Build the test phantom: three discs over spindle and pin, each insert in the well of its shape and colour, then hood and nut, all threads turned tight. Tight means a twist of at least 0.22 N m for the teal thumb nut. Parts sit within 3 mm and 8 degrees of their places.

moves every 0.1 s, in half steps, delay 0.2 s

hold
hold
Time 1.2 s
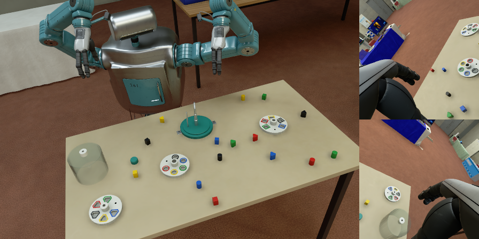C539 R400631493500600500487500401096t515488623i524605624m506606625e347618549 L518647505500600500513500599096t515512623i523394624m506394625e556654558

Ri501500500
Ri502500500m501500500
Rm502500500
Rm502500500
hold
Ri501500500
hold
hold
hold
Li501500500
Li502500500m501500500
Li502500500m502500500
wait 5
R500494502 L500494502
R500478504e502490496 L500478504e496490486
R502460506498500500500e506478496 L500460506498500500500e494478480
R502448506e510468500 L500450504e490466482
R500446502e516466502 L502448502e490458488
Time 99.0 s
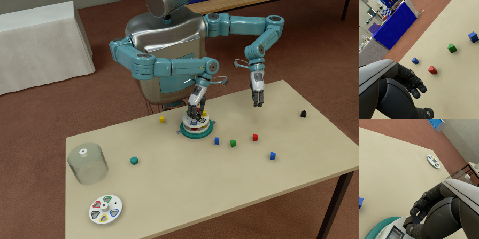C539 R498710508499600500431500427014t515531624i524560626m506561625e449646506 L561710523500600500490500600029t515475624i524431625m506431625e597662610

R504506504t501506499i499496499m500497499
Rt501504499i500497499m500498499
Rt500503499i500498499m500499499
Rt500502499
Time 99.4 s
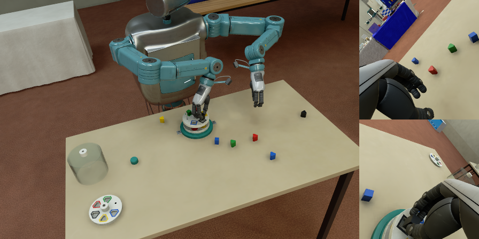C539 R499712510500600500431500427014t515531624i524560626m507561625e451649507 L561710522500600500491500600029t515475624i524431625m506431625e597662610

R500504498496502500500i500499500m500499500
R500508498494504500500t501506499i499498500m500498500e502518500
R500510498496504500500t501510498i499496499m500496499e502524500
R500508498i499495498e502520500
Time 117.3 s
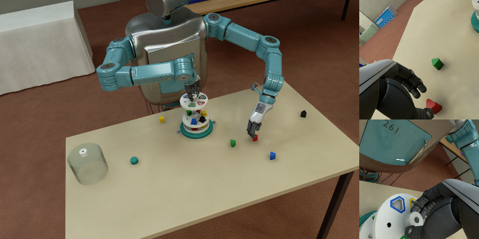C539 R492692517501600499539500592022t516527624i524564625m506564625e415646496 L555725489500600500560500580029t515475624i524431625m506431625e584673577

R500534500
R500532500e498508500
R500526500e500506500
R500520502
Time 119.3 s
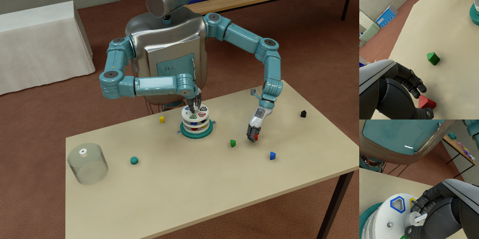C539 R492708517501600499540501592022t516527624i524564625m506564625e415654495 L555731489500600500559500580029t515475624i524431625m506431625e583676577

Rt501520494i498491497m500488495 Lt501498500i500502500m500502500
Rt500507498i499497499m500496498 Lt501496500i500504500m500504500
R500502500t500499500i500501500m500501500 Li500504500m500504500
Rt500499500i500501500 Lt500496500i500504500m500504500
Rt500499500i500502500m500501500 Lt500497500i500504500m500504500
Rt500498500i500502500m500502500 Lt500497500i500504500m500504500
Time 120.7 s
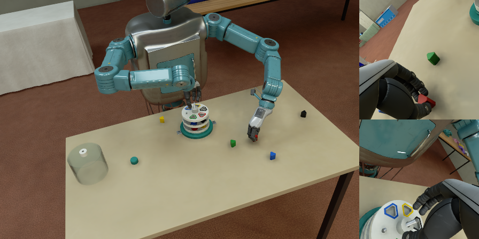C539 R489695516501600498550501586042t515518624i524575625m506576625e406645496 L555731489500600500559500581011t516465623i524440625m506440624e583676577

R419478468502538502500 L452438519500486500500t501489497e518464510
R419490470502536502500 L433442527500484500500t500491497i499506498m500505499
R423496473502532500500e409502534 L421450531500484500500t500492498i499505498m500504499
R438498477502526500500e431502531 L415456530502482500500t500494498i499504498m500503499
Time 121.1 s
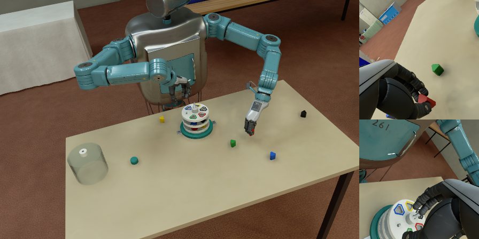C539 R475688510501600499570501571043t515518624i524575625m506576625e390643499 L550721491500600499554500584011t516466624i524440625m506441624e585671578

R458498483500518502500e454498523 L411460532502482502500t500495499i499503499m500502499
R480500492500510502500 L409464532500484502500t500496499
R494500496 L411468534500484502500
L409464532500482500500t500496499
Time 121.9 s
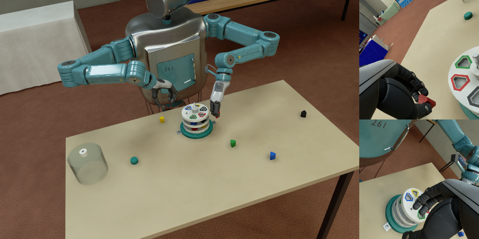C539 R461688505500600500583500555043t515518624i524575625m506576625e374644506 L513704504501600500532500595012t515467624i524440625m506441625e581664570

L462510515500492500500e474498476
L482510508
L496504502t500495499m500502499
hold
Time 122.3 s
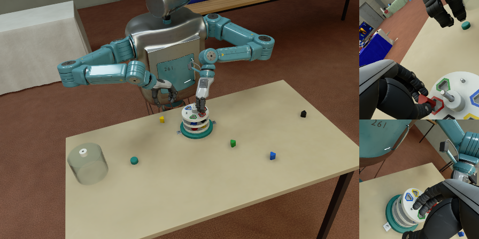C539 R461688505500600500583500555043t515518624i524575625m506576625e374644506 L500704510500600500523500597012t515467624i524440625m506441625e573664561

hold
hold
L500504500
L498508502498498500500
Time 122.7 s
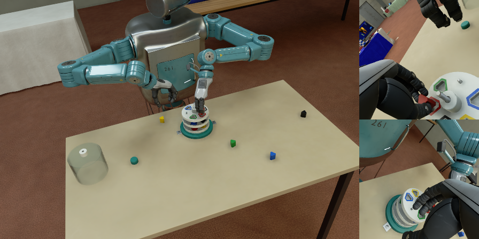C539 R461688505500600500583500555043t515518624i524575625m506576625e374644506 L499704510500600500523500597012t515467624i524440625m506441625e573664561

L500510502t500496499m500501500
L500510500498500500500
L500510500t500497499
L500512500i500502499
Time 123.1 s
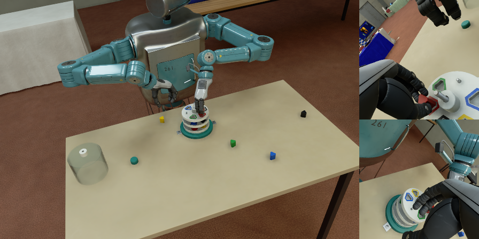C539 R461688505500600500583500555043t515518624i524575625m506576625e374644506 L499705510500600499522501598012t515467624i524440625m506441625e573665562

L500512500
L500512500
Lt500495499i499503499m500502499
Lt500494498i499504499
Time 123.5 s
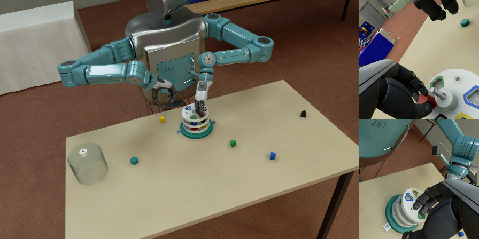C539 R461688505500600500583500555043t515518624i524575625m506576625e374644506 L499708510500600498522502597012t515467624i524440625m506441625e573666562

hold
Lt500493498m500503499
Rt500504500i499498500m500497500 Lt500495499i499503499m500502499
Rt500506500i499495500m500495500 Lt500498500i500501500m500501500
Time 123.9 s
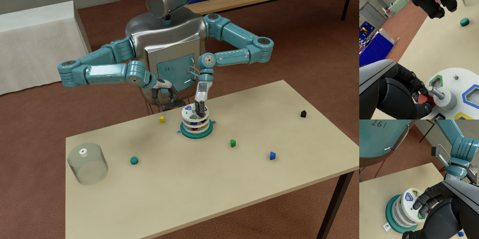C539 R461688505500600500583500555043t515518624i524575625m506576625e374644506 L499708510500600498522502597011t515466624i524440625m506441625e573667562

Rt500506500m500495500 Lt500501500i500499500m500499500
Rt500502500i500499500m500499500 Lt500501500i500498500m500498500
R502502500t500510498i500496499m500495498 L500498500t500502500i500498500m500498500
R518510494500504500500t500502499i500499500m500498499 L500484500t500503500i500497500m500497500
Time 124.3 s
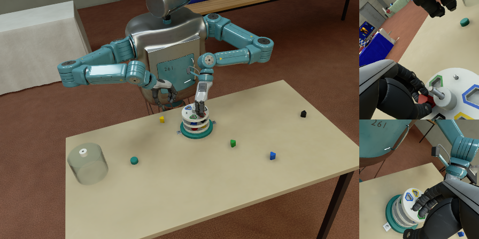C539 R461688505500600500583500555032t515523624i523571625m506571625e374644506 L499708510500600498522502597013t515468624i524439625m506440625e573667562

R536520489500508500500t500508498i500496499m500495499 L504466500500498500500t500506500i500494500m500492500
R562532479500512500500t500496501i500500501m500501501 L524456502500494500500t500506500i500494500m500492500
R583542472500516500500i500501501 L548458505500488500500
R595548470500518500500 L576476507500484500500
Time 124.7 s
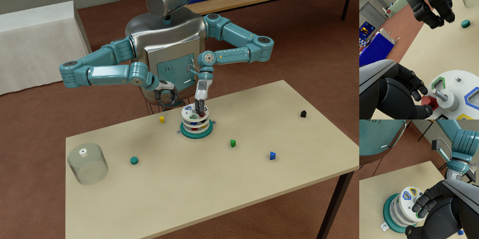C539 R466690503500600500585500552023t516530623i523568625m506567624e380644502 L500704510500600498521502598023t515472624i524434625m506434625e574664562

R597550470500520498500e585510474 L596498510502480500500
R599552468498522498500e584508480 L604514512502480500500
R599552468498520498500e590514484 L604522512500480500500
R599552468498520500500 L604524510500480500500
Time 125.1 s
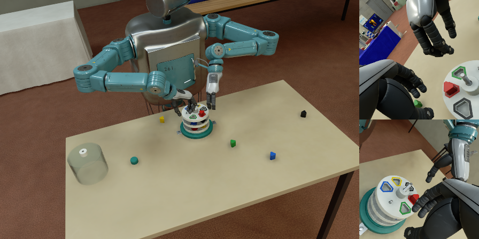C539 R483699498499600501591500542029t515525624i523569626m506569625e393646498 L514700511500600498511501599029t515475624i524431625m506430625e581662570

R599552468498520498500 L604526510500480500500
R599550468498520498500 L604524510500480500500t500501500e533500575
R597550468500520498500 L604526512502480500500e527496571
R597550468500522498500 L604524510502480498500e521496564
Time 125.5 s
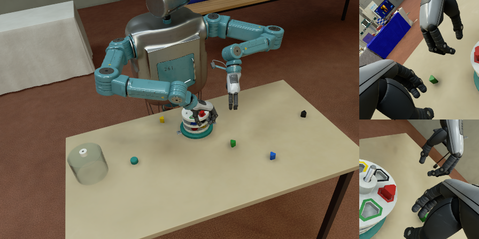C539 R506712490500600500596500527029t515525624i523569626m506569625e418652495 L539705514500600499494501600030t515475624i524431625m506430625e592664590

R591548470498520498500 L604526510500480500500
R572538475498516500500 L602526512500480500500
R552526483498510500500 L602526512500480500500
R528512491498506498500 L602524510500480500500
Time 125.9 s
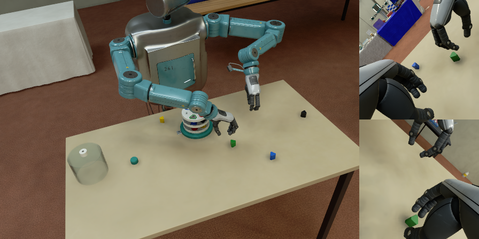C539 R526722484500600501599500513029t515525624i523569626m506569625e438660500 L561711516500600499480501598030t515476624i524431625m506430625e596664604

L604524510500480500500
L602526512500480500500
L602526510500482498500
L604526510500482498500
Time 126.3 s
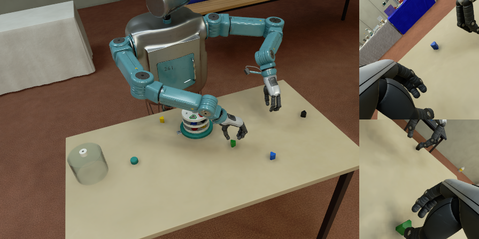C539 R531724483500600501600500509029t515525624i523569626m506569625e441662502 L582716518500600500466500594030t515476624i524431625m506430625e597664612

L604524510500480500500e502496512
L600524512500480500500e502494506
L594522510500482500500
L574518507500486500500
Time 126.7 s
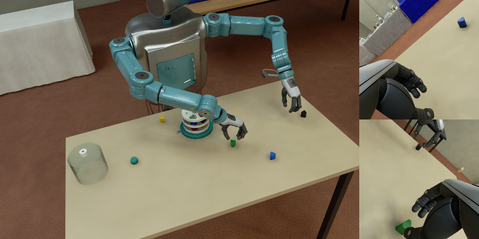C539 R531724483500600500600500509029t515525624i523569626m506569625e441662501 L604721521500600500453500588030t515476624i524431625m506430625e597664615

L550512505500490498500
L524506502500494498500
L508502500
hold
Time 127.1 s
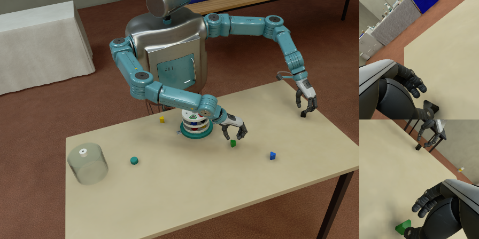C539 R531724483500600500600500509029t515525624i523569626m506569625e441662501 L618725522500600500445499584030t515476624i524431625m506430625e597664614

hold
R500508500
R500516498
R500524498498500502500
R500528498
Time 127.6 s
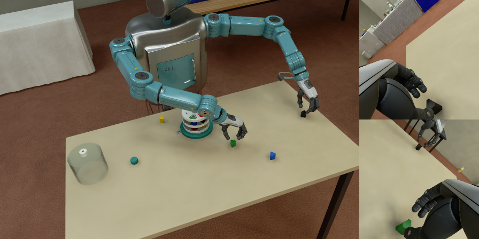C539 R531725483500600500600500509029t515525624i523569626m506569625e441662501 L618725522500600500445500583030t515476624i524431625m506430625e597664614

R500526500
R500518500e504506504
R500508500e504500502
Re502498502
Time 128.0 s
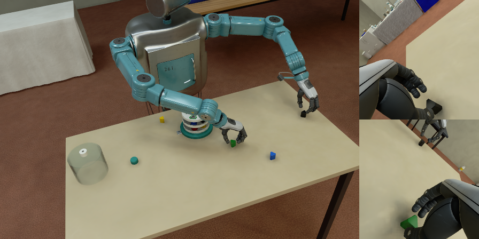C539 R531730482500600500600500509029t515525624i523569626m506569625e443665503 L618725522500600500445500583030t515476624i524431625m506430625e597664614

R500502500
hold
Rt500503500i500496500m500498500
Rt500505500i500494500m500495500
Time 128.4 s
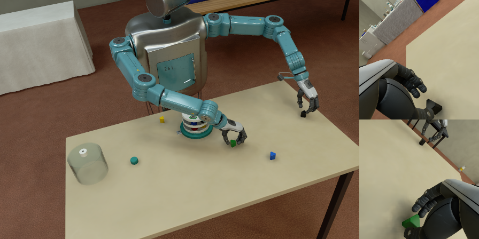C539 R531731482500600500600500509029t515525624i523569626m506569625e443665503 L618725522500600500445500583030t515476624i524431625m506430625e597664614

Ri500494500
Rt500504500i500494500m500495500
Rt500504500m500495500
Rt500501500i500498499m500499500
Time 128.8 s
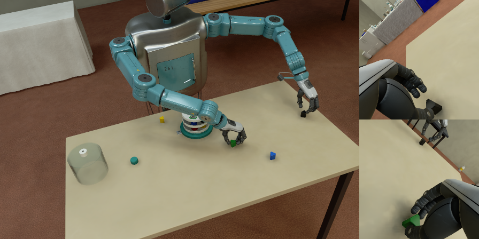C539 R531731482500600500600500509020t516529624i524563626m506564625e443665503 L618725522500600500445500583030t515476624i524431625m506430625e597664614

Rt500505499i500496499m500498499
Rt500511497i499494498m500496498
Rt501515495i499492498m500493497
Rt501513496
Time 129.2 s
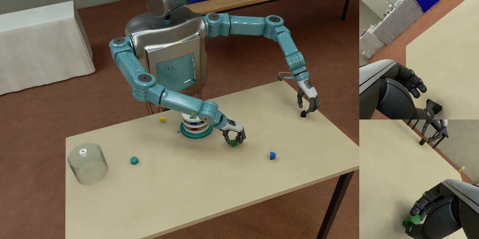C539 R531731482500600500600500509014t516532624i524560625m506562625e443665503 L618725522500600500445500583030t515476624i524431625m506430625e597664614

R500498500
R498484500500504500500t501510497
R496466502500510500500t501509498m500496499
R482446510500518500500t501508498i498494498
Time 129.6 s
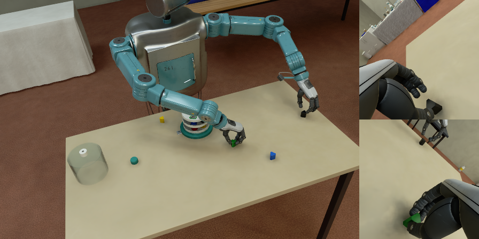C539 R531731482500600500600501509010t515535623i524559625m506560624e442664502 L618725522500600500445500583030t515476624i524431625m506430625e597664614

R466436521500528500500t501507498i499495498m500497499e448412477
R449434529500534500500t501505499i499496499m500498500e440392483
R439440537502536500500t500503499i499497499m500499500e444384497
R435446541502536500500t500502499
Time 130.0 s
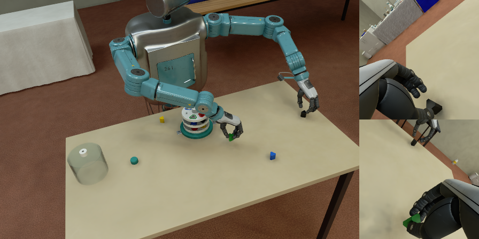C539 R526719485500600499600500493010t515534624i524559625m506560625e433647499 L618725522500600500445500583030t515476624i524431625m506430625e597664614

R431448543502536500500t500501499i499497499m500500499
R429452543504536500500i499498500
R429454543504538500500t501504499i499498499
R429458543502538502500t501507499i499496499m500498500 L500500500
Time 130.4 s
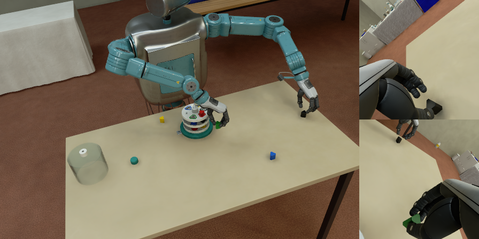C539 R512708493500600499595499468012t515533624i524559625m506560624e422626501 L618725522500600500445500583030t515476624i524431625m506430625e597664614

R429464545500536502500t501510497i499494498m500497499
R431484541502534502500m500496499
R439504535502532502500t501508498
R462522523502526502500t501506498
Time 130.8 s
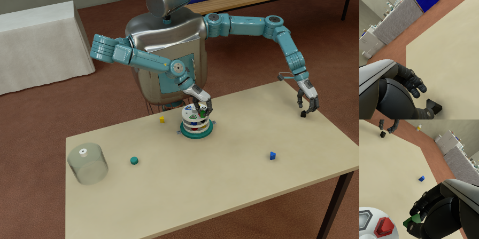C539 R497700502500600500583499444010t515534624i524559626m506560625e410619504 L618725522500600500445500583030t515476624i524431625m506430625e597664614

R484530512500518502500t501506499m500497499e514510494
R496522504t501505499i499495499m500498500
Rt501505499i499496499
Rt501504499m500499500
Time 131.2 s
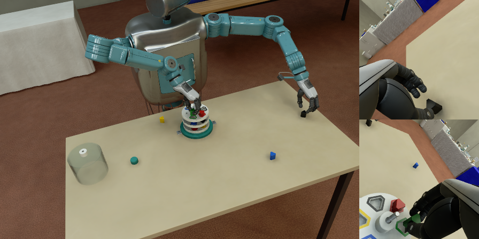C539 R489704506500600500573500431011t515533624i524559625m506560625e410620503 L618725522500600500445500583030t515476624i524431625m506430625e597664614

Rt500502500i499497499m501500500
Rt500501500
R498504502498502494500i499498499 L500506500
R498508502498502490500t500501500 L500514500
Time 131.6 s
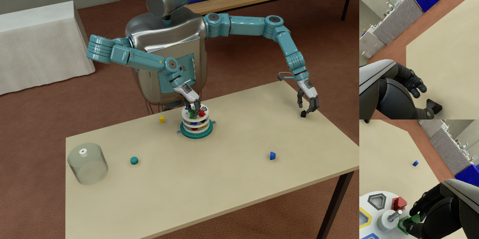C539 R489704506499600500573500431012t515532624i524559626m506560625e411620503 L618725522500600500445500583030t515476624i524431625m506430625e597664614

R498510502498502490500m500501500 L498522500
R500508500i500498500 L500526500
R500510500 L500524500
R500512500 L500518500
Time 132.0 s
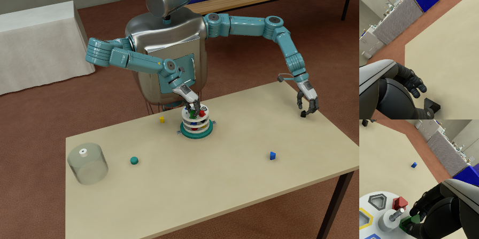C539 R489706507505600499572495430013t515532625i524559625m506560625e409623502 L618728522500600500445500583030t515476624i524431625m506430625e597666614

R500512500i499499499
R500512500t501501499
L500500500
hold
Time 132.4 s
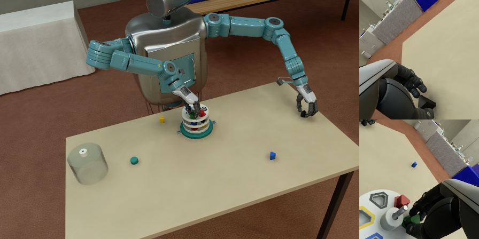C539 R489708507505600499572495430013t515532625i524559626m506561625e409625501 L618731522500600500445500583030t515476624i524431625m506430625e597666613

Rt500503500i500498500m500499500
Rt501507498i500496499m500497499
Lt500498500i499502500m500502500
Rt500501500i499499500m500499500 Lt500496500i499505500m500508500
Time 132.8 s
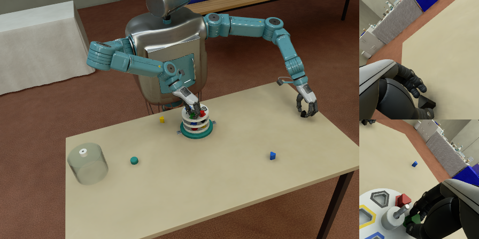C539 R489708507505600499572495430012t515533624i524559626m506560625e409626501 L618731522500600500445500583030t515476624i524431625m506430625e597666613

Rt500498500i499501500m500501500 Lm500504500
Rt500497500i499502500m500502500 Lt500496500i500505500m500504500
R500498500t500497500i500503500m500503500 Lt500497500i500504500m500504500
R500482500t500497500i500503500m500504500 Lt500497500i500503500
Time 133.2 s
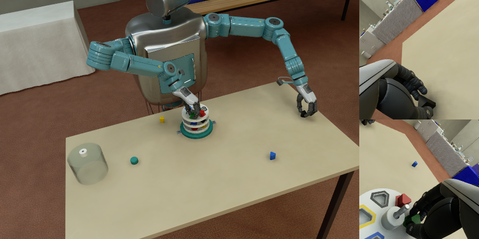C539 R489708507505600499572495430014t515531624i524560626m506561625e409626501 L618731522500600500445500583021t515472624i524436625m506436625e597666613

R500464500500498500500t500494500i500508500m500507500e488468514 Lt500497500i500502500
R498456502500486500500t500495500i500508500m500506500e476466518 Lt500499500
R494458504500472500500e464468519 Lt501493498i500504499m500503499
R488464508500464500500 Lt501487496i499506498m500506497
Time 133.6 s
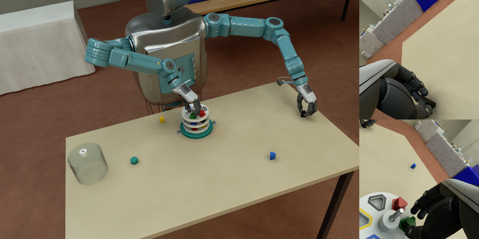C539 R489702507505600499574495433027t515526624i524567626m506568625e407621503 L618731522500600500445500583016t515469624i524439625m506439625e597666613

R482470512500462500500 L500498500t501486496i499507498m500506497
R474482518500462502500 L496482500500498500500i499507497m500507497
R468494519500462502500e444514505 L488462500
R468504521500462500500e440538495 L462448499500498500500i498507498
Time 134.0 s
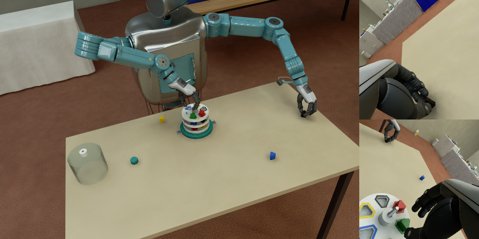C539 R485696509505600500589496456030t515524624i524570626m506569625e397616507 L618730522500600500444500583011t516466623i524441625m506441624e597666613

R468512521502462500500e446546493 L432444497500496500500m500506498
R468514519500462502500e452544495 L408452496500494500500t500489497
R470518519500460502500e460538497 L398464496500494500500t500490497i499506498m500505498
R470520519500460502500e464542497 L392474496500494500500t500492497i499505498m500504498
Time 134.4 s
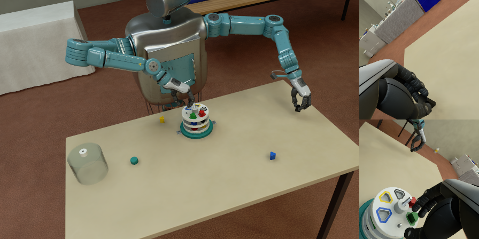C539 R479698513505600501598496478030t515524624i524570626m506569625e388623506 L608720522500600500443500582011t516466624i524441625m506441625e597664615

R472522519500462502500e470536497 L390478496500494500500t500493498i499504499m500503499
R470522519498462500500e476530502 L390480498502496500500t500494498i499503499
R472522519498460500500e482524502 L390482498502496500500
R472524519500460502500 L390482496502494502500
